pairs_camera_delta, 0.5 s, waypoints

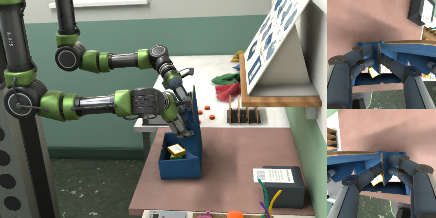R 79 62 1377, 56 60 57, -11 74 -67, 1, tips 0 1 141, 12 19 145, -12 19 145. L 95 -2 1524, 50 86 -5, -5 -3 -100, 3, tips 0 0 141, 12 -22 146, -12 -19 145. Base. Camera 776, -7 -92 -39

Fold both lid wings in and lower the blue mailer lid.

R: position x=+0 y=+0 z=+1 rotation rx=+0.2 ry=-0.2 rz=-0.2 grip=-1 thumb thumb_x=+0 thumb_y=+14 thumb_z=-9 index index_x=+0 index_y=-18 index_z=-6 middle middle_x=+0 middle_y=-17 middle_z=-5 | L: position x=-1 y=+1 z=+0 rotation rx=-0.2 ry=+0.1 rz=+0.1 grip=-3 thumb thumb_x=+0 thumb_y=-14 thumb_z=-9 index index_x=+0 index_y=+21 index_z=-7 middle middle_x=+0 middle_y=+16 middle_z=-5
